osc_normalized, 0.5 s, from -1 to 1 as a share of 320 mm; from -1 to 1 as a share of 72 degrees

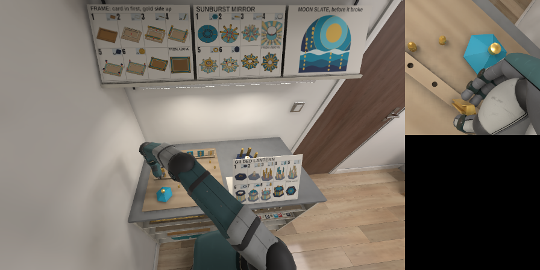R 522 444 926, 54 -2 -84, -84 -10 -54, 21, tips 16 28 124, 24 64 125, 7 64 125. Base. Camera 23 174 1706, 74 1 -68, 1 -100 0

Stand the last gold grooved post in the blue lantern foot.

[0.000, 0.000, 0.000, 0.000, 0.000, 0.000, 1.00, 0.001, 0.033, -0.007, -0.002, -0.020, -0.005, -0.003, -0.017, -0.007, 0.000, 0.000, 0.000]
